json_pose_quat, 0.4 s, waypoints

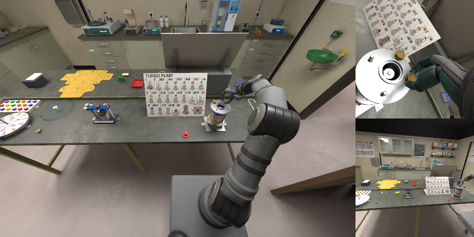R 574 -138 197, 4 2 -100, 88 48 4, 20, tips 13 23 104, 20 55 105, 5 55 105. Base. Head 0 50. Camera 16 158 688, 64 0 -77, 0 -100 0
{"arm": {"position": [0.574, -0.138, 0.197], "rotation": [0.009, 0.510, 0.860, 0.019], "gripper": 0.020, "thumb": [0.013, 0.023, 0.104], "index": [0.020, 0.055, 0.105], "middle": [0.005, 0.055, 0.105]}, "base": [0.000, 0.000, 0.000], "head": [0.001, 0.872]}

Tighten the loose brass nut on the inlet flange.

{"arm": {"position": [0.573, -0.137, 0.197], "rotation": [0.017, 0.838, 0.545, 0.009], "gripper": 0.005, "thumb": [0.014, 0.037, 0.100], "index": [0.019, 0.050, 0.103], "middle": [0.005, 0.049, 0.103]}}
